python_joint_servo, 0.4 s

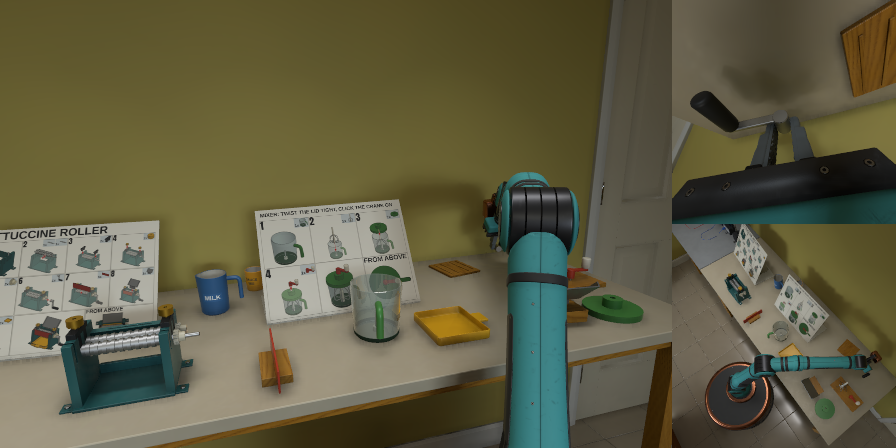R joints 50 23 76 10 48 -26, 691 -710 72, 45 -33 -83, 51 86 -7, 19. Base. Camera -170 430 472, 84 -49 -23, -51 -86 -3
arm.servo_j([0.876, 0.406, 1.331, 0.179, 0.831, -0.448])
arm.gripper.move(0.019)
base.move(0.000, 0.000, 0.000)

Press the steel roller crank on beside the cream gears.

arm.servo_j([0.791, 0.203, 1.575, 0.146, 0.653, -0.535])
arm.gripper.move(0.000)
